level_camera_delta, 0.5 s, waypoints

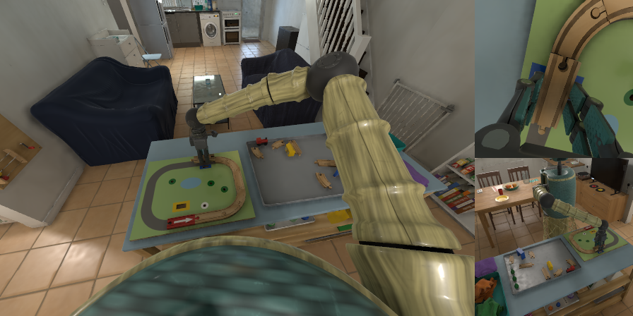R -173 601 565, -1 100 0, 18 0 -98, 39. Base. Camera 661, 0 74 68, 100 0 0

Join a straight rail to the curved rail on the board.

R499514499499501499490 B500500500
